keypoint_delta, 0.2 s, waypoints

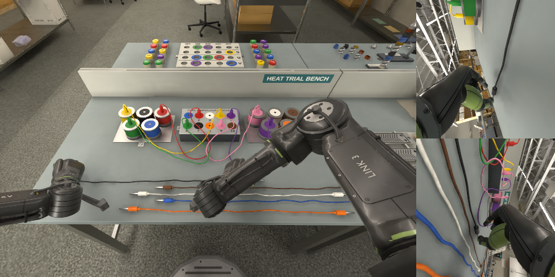R 138 560 296, 78 61 11, -10 -5 99, 16, tips 15 25 125, 15 68 125, 7 44 75, -10 40 66, -21 39 60. L -477 561 294, -78 62 9, -7 6 -100, 16, tips 15 -25 125, 15 -68 125, 6 -43 74, -10 -40 66, -21 -39 60. Base. Head 0 50. Camera 591, 0 77 64, 100 0 0

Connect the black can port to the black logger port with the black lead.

R502500500500501496499500505t500499500i500501500m500501501r500500500l500500500 L501500501499500495500499504t500500500i500499500m499500500r500500500l501500500 B500500500
